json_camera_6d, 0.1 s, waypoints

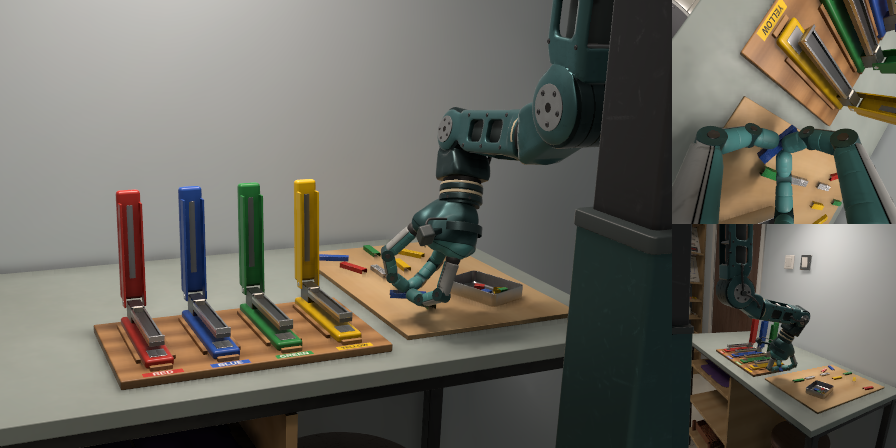R 97 99 1316, -49 79 36, -42 -58 70, 9, tips 0 -15 136, 6 3 135, -14 8 136. Base. Camera 473, 3 -97 -25
{"arm": {"position": [0.097, 0.099, 1.316], "rotation": [-0.759, -0.195, -0.621, -0.424, -0.577, 0.698], "gripper": 0.009, "thumb": [0.000, -0.015, 0.136], "index": [0.006, 0.003, 0.135], "middle": [-0.014, 0.008, 0.136]}, "base": [0.000, 0.000, 0.000]}

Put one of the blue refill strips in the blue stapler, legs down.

{"arm": {"position": [0.018, 0.071, 1.286], "rotation": [-0.860, -0.410, -0.305, 0.029, -0.636, 0.772], "gripper": 0.007, "thumb": [0.000, -0.014, 0.135], "index": [0.005, 0.004, 0.135], "middle": [-0.012, 0.007, 0.135]}, "base": [0.000, 0.000, 0.001]}
